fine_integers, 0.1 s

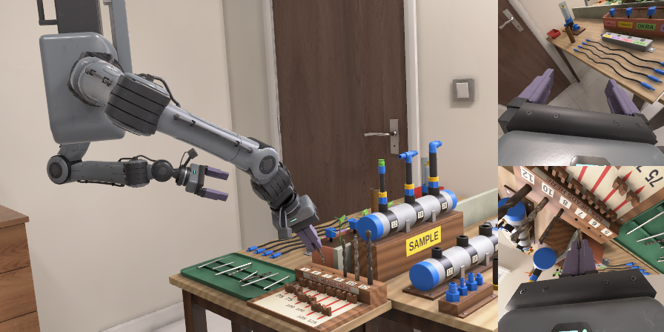R 504 -369 902, 52 28 -81, -84 35 -42, 5. L 375 181 957, 94 -1 -35, -19 -85 -50, 94. Base. Camera 143 -1583 1294, 18 97 -15, 98 -19 -7
50439,-36942,90235,-15044,20157,-1171,550,37499,18089,95708,-22582,6585,-15787,9400,0,0,0

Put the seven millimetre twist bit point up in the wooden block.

52041,-37595,90549,-11988,22304,643,46,37515,18092,95710,-22583,6588,-15787,9400,-3,-2,3
